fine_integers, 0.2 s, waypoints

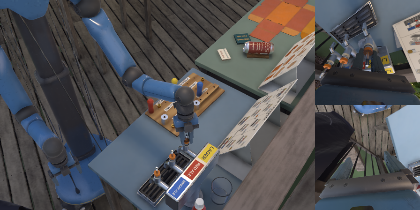R 478 -165 150, 0 0 -100, 0 100 0, 94. L 665 322 243, 25 -11 -96, 37 93 0, 25. Base. Camera 1244 -154 1341, -56 33 -76, 54 84 -4
47770,-16472,15034,-1,-31415,0,9400,66456,32231,24286,5466,28171,-832,2491,0,0,0

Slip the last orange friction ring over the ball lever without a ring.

47750,-16469,14975,-1,-31416,1,9400,66507,32233,24291,5464,28172,-831,3591,38,63,1
